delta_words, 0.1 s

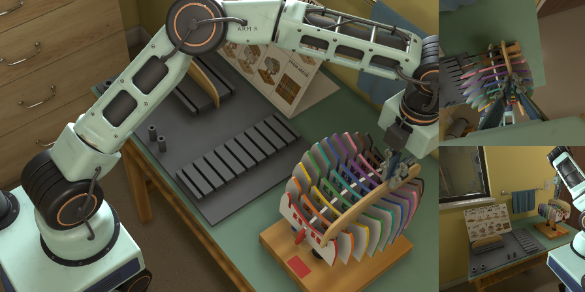R 305 865 587, 0 100 0, 60 0 -80, 5. Base. Camera 1195, -1 80 61, 100 1 0

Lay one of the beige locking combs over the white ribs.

R down 13 close 5
